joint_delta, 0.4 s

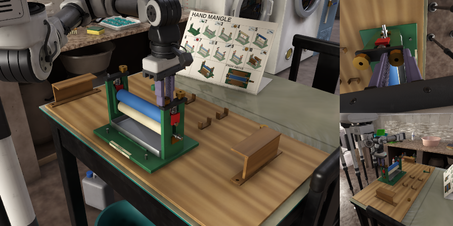R joints -41 96 77 137 77 94 -14, 522 -152 217, 0 0 -100, -99 -11 0, 24. Torso joints 660. Base. Camera 5 -724 609, 59 64 -49, 73 -68 0

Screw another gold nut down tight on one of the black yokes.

R505481493500508523999476 B500500500
